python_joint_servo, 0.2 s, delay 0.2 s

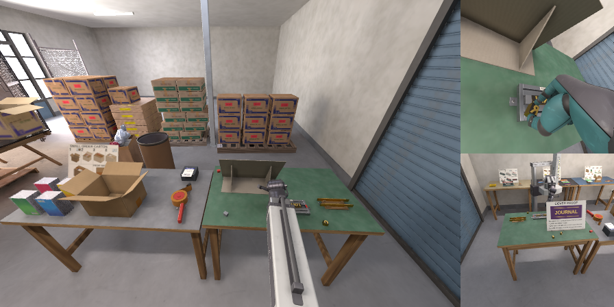R joints 25 90 19 -17 -61 32, 574 -276 79, -4 5 -100, 61 -79 -6, 4, tips 15 29 122, 15 64 122, 7 32 74, -8 28 68, -16 30 58. Torso joints 582. Base. Camera 41 146 786, 83 -23 -51, -27 -96 0
arm.servo_j([0.428, 1.579, 0.019, -0.297, -1.071, 0.554])
arm.gripper.move(0.004)
arm.move_thumb(0.015, 0.029, 0.122)
arm.move_index(0.015, 0.064, 0.122)
arm.move_middle(0.007, 0.032, 0.074)
arm.move_ring(-0.008, 0.028, 0.068)
arm.move_little(-0.016, 0.030, 0.058)
torso.move(0.582)
base.move(0.000, 0.000, 0.000)

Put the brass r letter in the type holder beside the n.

arm.servo_j([0.670, 1.573, 0.076, 0.159, -1.036, -0.311])
arm.gripper.move(0.000)
arm.move_thumb(0.016, 0.043, 0.117)
arm.move_index(0.017, 0.051, 0.119)
arm.move_middle(0.007, 0.032, 0.071)
arm.move_ring(-0.008, 0.028, 0.066)
arm.move_little(-0.016, 0.031, 0.058)
